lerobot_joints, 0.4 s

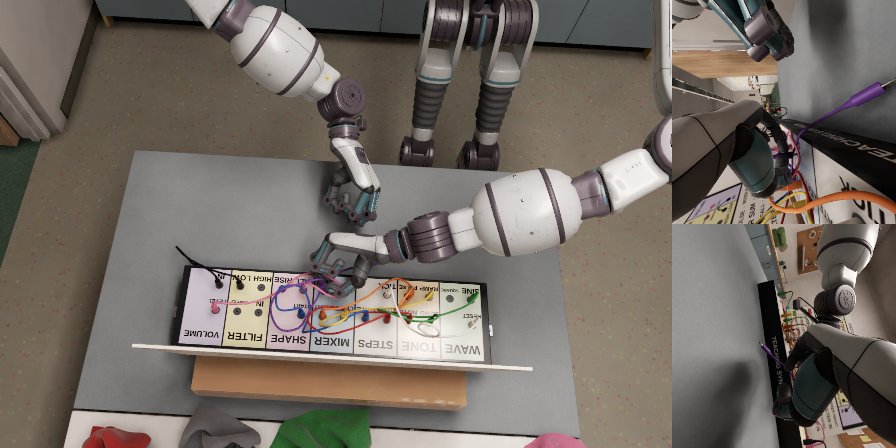R joints 63 75 -111 129 -47 -58 70, 474 -322 64, 66 -36 -66, 66 69 29, 12, tips 24 35 133, 26 81 135, 8 54 93. L joints 82 7 -107 80 101 -2 -96, 641 -357 87, 65 -53 -54, 61 79 -4, 0, tips 23 -44 134, 31 -68 137, 9 -56 79. Torso joints 551. Base. Camera 1025 -337 1194, -43 0 -90, -5 100 3
{"right_j1.pos": 63.2, "right_j2.pos": 75.4, "right_j3.pos": -111.5, "right_j4.pos": 129.4, "right_j5.pos": -46.7, "right_j6.pos": -58.2, "right_j7.pos": 69.7, "right_grip.pos": 10, "right_thumb_x.pos": 24.1, "right_thumb_y.pos": 35.2, "right_thumb_z.pos": 133.4, "right_index_x.pos": 26.0, "right_index_y.pos": 81.2, "right_index_z.pos": 135.2, "right_middle_x.pos": 8.1, "right_middle_y.pos": 54.4, "right_middle_z.pos": 93.1, "left_j1.pos": 81.6, "left_j2.pos": 7.3, "left_j3.pos": -107.4, "left_j4.pos": 80.3, "left_j5.pos": 101.4, "left_j6.pos": -2.1, "left_j7.pos": -95.7, "left_grip.pos": 0, "left_thumb_x.pos": 23.4, "left_thumb_y.pos": -43.8, "left_thumb_z.pos": 133.7, "left_index_x.pos": 31.3, "left_index_y.pos": -67.8, "left_index_z.pos": 137.0, "left_middle_x.pos": 9.0, "left_middle_y.pos": -55.7, "left_middle_z.pos": 78.9, "t1.pos": 550.7, "forward.pos": 0.0, "left.pos": 0.0, "turn_left.pos": 0.0}

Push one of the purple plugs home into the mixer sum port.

{"right_j1.pos": 67.1, "right_j2.pos": 65.4, "right_j3.pos": -113.0, "right_j4.pos": 128.2, "right_j5.pos": -33.0, "right_j6.pos": -63.0, "right_j7.pos": 53.1, "right_grip.pos": 10, "right_thumb_x.pos": 24.2, "right_thumb_y.pos": 34.9, "right_thumb_z.pos": 133.5, "right_index_x.pos": 26.0, "right_index_y.pos": 80.4, "right_index_z.pos": 135.1, "right_middle_x.pos": 8.1, "right_middle_y.pos": 54.3, "right_middle_z.pos": 93.1, "left_j1.pos": 80.3, "left_j2.pos": 7.6, "left_j3.pos": -106.0, "left_j4.pos": 79.9, "left_j5.pos": 100.3, "left_j6.pos": -3.2, "left_j7.pos": -95.8, "left_grip.pos": 0, "left_thumb_x.pos": 25.6, "left_thumb_y.pos": -54.3, "left_thumb_z.pos": 128.6, "left_index_x.pos": 30.2, "left_index_y.pos": -55.8, "left_index_z.pos": 129.7, "left_middle_x.pos": 9.0, "left_middle_y.pos": -55.7, "left_middle_z.pos": 78.3, "t1.pos": 551.6, "forward.pos": 0.0, "left.pos": -0.2, "turn_left.pos": 0.0}
